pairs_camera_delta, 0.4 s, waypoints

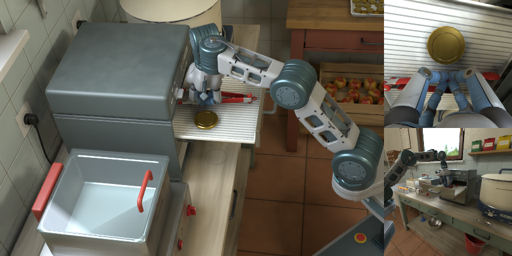R 42 -89 1620, 3 57 82, -67 -60 44, 7, tips 0 -13 155, 13 0 155, 0 13 157, -13 0 157. Camera 1326, -10 -69 -72

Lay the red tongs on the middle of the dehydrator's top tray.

position x=+0 y=+1 z=+1 rotation rx=-0.1 ry=+0.2 rz=-0.1 grip=+27 thumb thumb_x=+0 thumb_y=-12 thumb_z=+1 index index_x=+12 index_y=+0 index_z=+2 middle middle_x=+0 middle_y=+13 middle_z=-1 ring ring_x=-12 ring_y=+0 ring_z=-1
